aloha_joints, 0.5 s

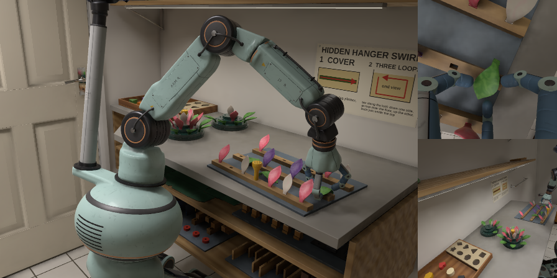R joints 81 31 94 31 55 16, 132 -526 31, 24 -1 -97, -41 -91 -9, 48, tips 0 -32 133, 28 16 133, -27 16 133. Torso joints 167. Base. Camera -830 -818 499, 77 55 -32, 59 -81 2
[1.412, 0.534, 1.632, 0.534, 0.963, 0.283, 0.34, 0.000, -0.032, 0.133, 0.028, 0.016, 0.133, -0.027, 0.016, 0.133, 0.167, 0.000, 0.000, 0.000]

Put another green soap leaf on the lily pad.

[1.407, 0.541, 1.637, 0.539, 0.949, 0.279, 0.28, 0.000, -0.027, 0.133, 0.023, 0.014, 0.133, -0.022, 0.013, 0.133, 0.167, 0.000, 0.000, 0.000]
